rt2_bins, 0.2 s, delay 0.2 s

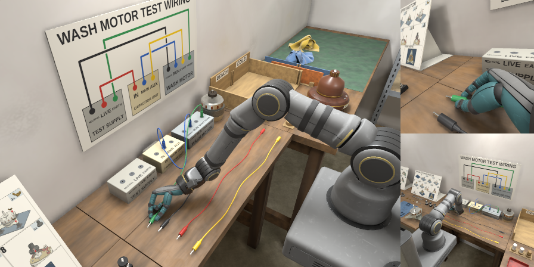R 546 233 10, -13 78 -61, 98 19 4, 2, tips 15 29 105, 13 50 106, 6 36 63. Base. Camera 109 621 742, 46 -66 -60, -83 -56 0

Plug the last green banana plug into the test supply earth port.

0 128 127 142 125 126 130 254 128 128 128 129 127 128 128 128 127 128 128 128
